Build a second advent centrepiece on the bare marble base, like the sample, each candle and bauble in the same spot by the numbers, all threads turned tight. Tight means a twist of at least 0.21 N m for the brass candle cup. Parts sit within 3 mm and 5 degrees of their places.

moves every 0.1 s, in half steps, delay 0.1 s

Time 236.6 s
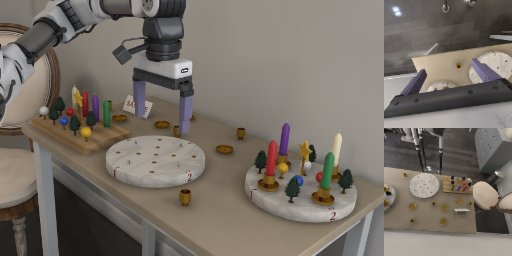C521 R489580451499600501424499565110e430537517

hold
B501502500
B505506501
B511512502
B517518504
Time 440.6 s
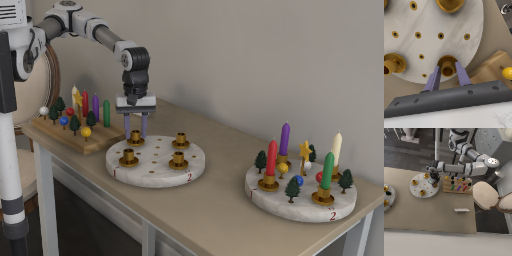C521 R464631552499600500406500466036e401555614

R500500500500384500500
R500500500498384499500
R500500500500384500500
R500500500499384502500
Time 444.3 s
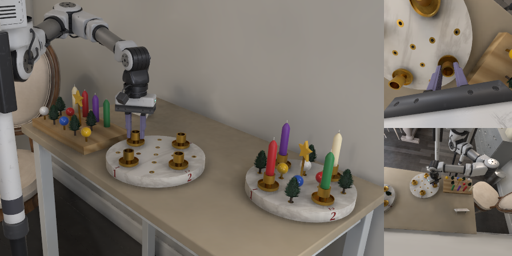C521 R464631552500600499402500518028e401556615

R499500502503612497500
R499500502503614497500
R499500502501614498500
R499500502500612500500
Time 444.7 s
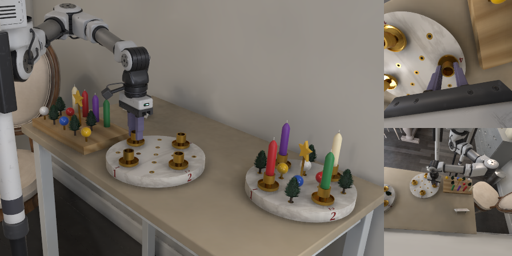C521 R464631552500600500444500583028e401557615

R499500502500606500500e499514502
R499500502500570500500
hold
R500500500498506499500
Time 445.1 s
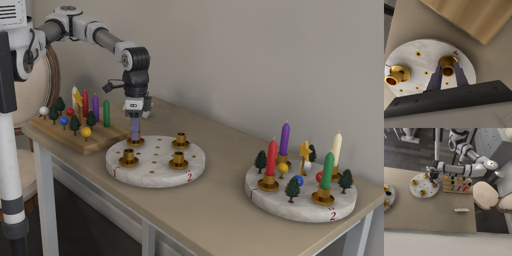C521 R464631552500600500500500600029e401559615

hold
R499500502500506500500
R499500502500530500500
R499500502500556500500
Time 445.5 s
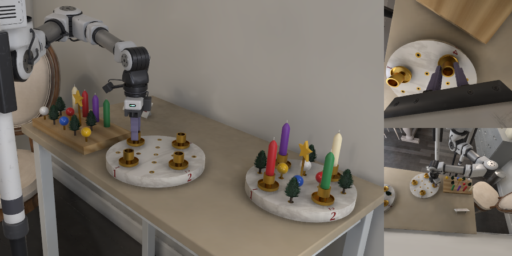C521 R464631552500600500504500600028e401559615

R500500500500570500500
R500500500500570500500
R500500500498546499500
R500500500
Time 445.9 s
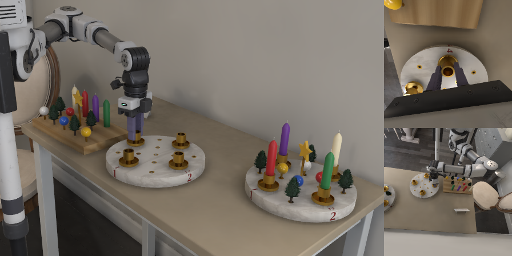C521 R464631552500600501548500588029e401559615

hold
hold
R500500500500502500514
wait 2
R500500500500500500500
hold
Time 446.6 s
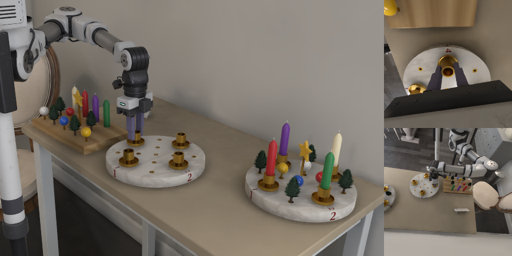C521 R464631552500600500551500586029e400560615

hold
R500492500
R500478500
R500460500
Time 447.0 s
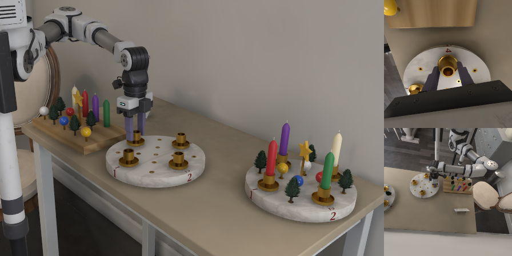C521 R464631552500600500551500586042e400559615

R500448500
R500446500
R500456500
R500470500
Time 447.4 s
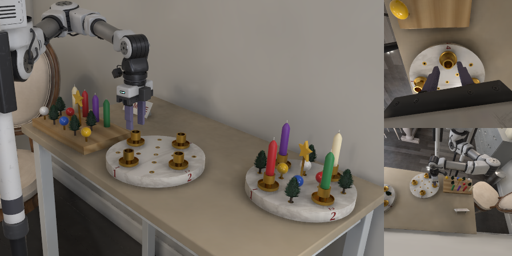C521 R464621552500600500551500586042e399555615

hold
hold
hold
B496500500
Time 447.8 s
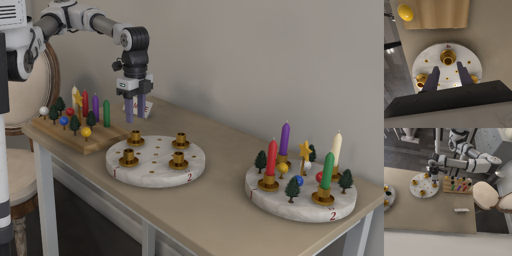C521 R464617552500600500551500586042e399553614

B485502500
B469504500
B454506499
B445507499
